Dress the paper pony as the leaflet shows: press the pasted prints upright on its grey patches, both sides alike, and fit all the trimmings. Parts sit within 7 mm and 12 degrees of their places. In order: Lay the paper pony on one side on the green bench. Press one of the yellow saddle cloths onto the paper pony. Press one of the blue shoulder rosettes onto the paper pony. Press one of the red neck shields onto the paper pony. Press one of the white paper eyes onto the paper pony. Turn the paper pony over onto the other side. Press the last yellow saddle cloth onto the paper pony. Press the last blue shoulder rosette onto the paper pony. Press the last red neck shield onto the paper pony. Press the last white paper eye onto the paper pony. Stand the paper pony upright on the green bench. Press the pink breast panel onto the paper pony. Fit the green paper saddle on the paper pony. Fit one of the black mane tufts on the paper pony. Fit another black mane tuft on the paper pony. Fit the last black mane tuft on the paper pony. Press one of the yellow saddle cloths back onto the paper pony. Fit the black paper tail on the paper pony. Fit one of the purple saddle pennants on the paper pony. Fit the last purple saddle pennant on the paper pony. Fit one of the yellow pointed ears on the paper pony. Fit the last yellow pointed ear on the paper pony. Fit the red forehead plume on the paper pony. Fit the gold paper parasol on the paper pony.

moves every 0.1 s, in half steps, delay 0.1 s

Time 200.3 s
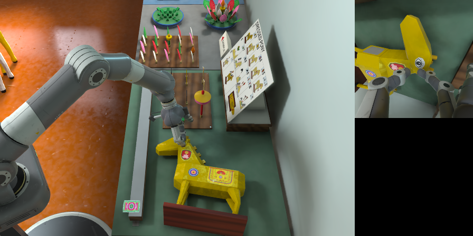C551 R496791462529590468512529595016t500479676i530625657m500519678r470625657e427659432

Rm500502501
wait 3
R496506496
R494504494
Rm500502500
R496506494
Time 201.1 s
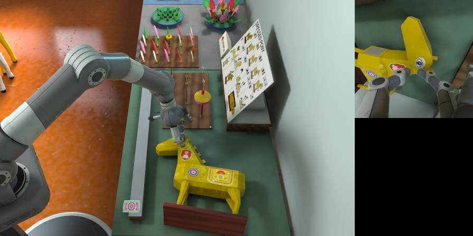C551 R496791461529590468512529595016t500479676i530625657m500519678r470625657e427659432

R496504496
R498498496m500501501
R500492500
R494490504
R486492505m500499500
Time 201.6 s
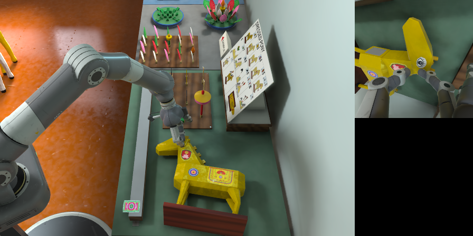C551 R495790461529590468512530595017t500479676i530625657m500520679r470625657e427658432

R480496505
R482500505
R488500503m500499499
R496500500
hold
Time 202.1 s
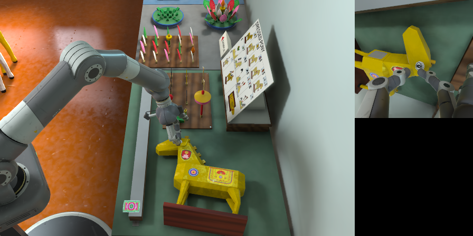C551 R491789462529590468512530595016t500479676i530625657m500519678r470625657e425656433

hold
R500504500
R498510498
R498514498
R496512498
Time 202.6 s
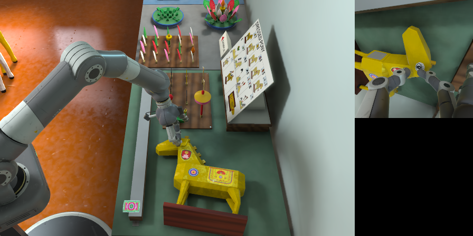C551 R491791462529590468512530595016t500479676i530625657m500518678r470625657e425657433

R496508498m500501501
hold
R498506496
Rm500503502
hold
Rm500504502
Rm500504503
hold
Rm500505503
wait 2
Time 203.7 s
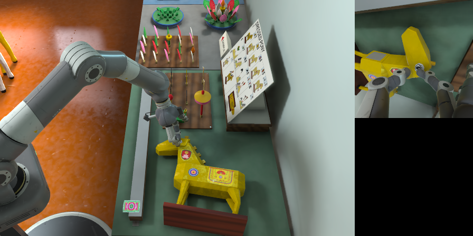C551 R491791462529590468512529595014t500479676i530625657m500517678r470625657e425657433

R500490496m500506502
R500470496m500506503
R500456498m500503501
R498454500m500498499
R500464500m500497498
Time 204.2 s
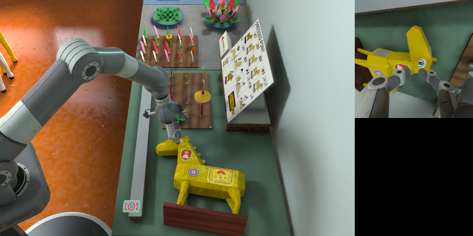C551 R491784461529590468512530595019t500479676i530625657m500522680r470625657e424653432

R502474500m500497498
R500486500
hold
hold
hold
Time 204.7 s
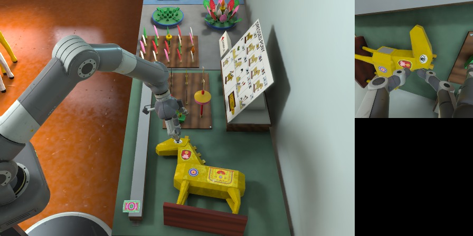C551 R491779462529590468512530595016t500479676i530625657m500519678r470625657e422649430

Rt500499500
Rt500490504i500495504m500510504r500495504
Rt500466508i500485512m500528507r500486511
Rt500446506i500474518m500547506r500475517
Rt500446500i500474516m500549500r500480513
Rt500459494i500479511m500543494r500481510
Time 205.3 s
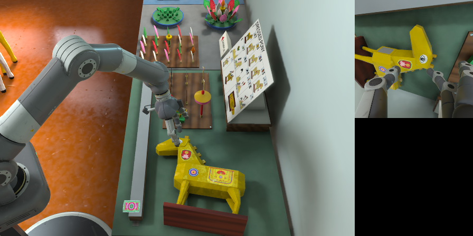C551 R491779462529590468512530595088t500442685i530606671m500554686r470607670e422650430

Rt500475493m500528493r500487506
Rt500485494m500516495
Rt500490496
R504500496t500500498i500495500m500498499r500494501
R517498481504500504500t500510499i500487500m500489500r500487500
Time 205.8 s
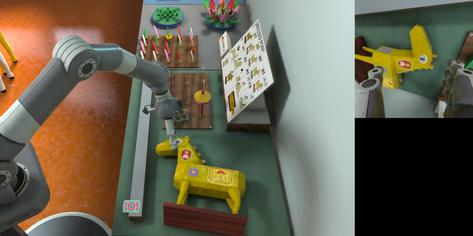C551 R491779462529590468512530595152t500408677i530591678m500590678r470591678e422650430

R534496461508502508500m500489500
R553492442510506510500i500498500m500498500r500498500
R561490433509506512500t500504501i500499500m500499500r500499500
R563488429511506515500t500498500i500498500m500498500r500497500
R565486427513506517500t500501499m500497499
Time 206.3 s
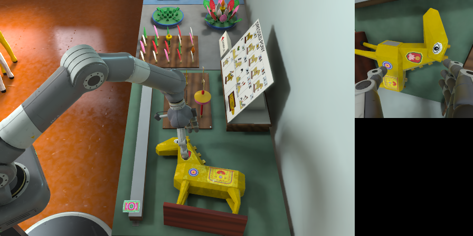C551 R503778449520594473513524596138t500419677i530580679m500580679r470580679e430649420

R567490427513506515500t500502500i500499500m500499500r500499500e548522422
R567494427511508515500t500515502i500494501m500494501r500494501
R563502429511508515500t500501500i500499500m500499500r500499500
R559508433511506513500t500509502i500495501m500494501r500494501
R551516440510504510500t500495498i500502499m500502499r500503499
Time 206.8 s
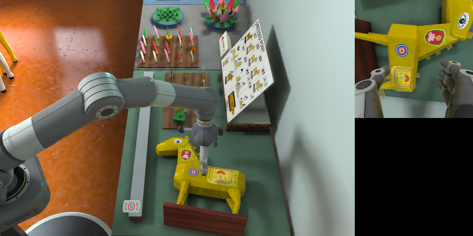C551 R520776429504599483516516597126t500425678i530575679m500575679r470574679e442656401

R542518452508504508500
R532516463506504506500t500494498i500503499
R521510475504502504500t500497499
R511506486
hold
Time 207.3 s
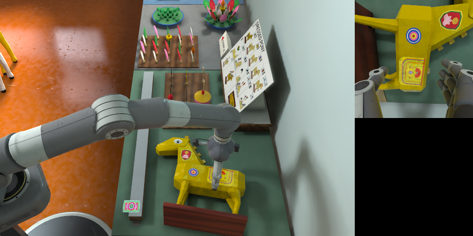C551 R529780419497599489518511598132t500421676i530576678m500577678r470577678e449668393

hold
hold
R500520498
R498542496
R498554494
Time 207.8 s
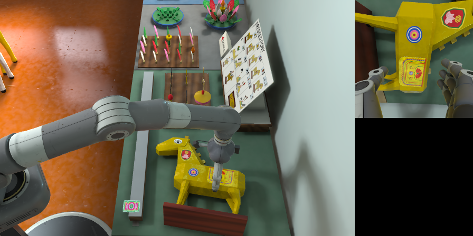C551 R529783418497599489518511598132t500421676i530577678m500577678r470577678e450669393

R500554494
R498554494
R498552496500500500500
R500542496
R500532496
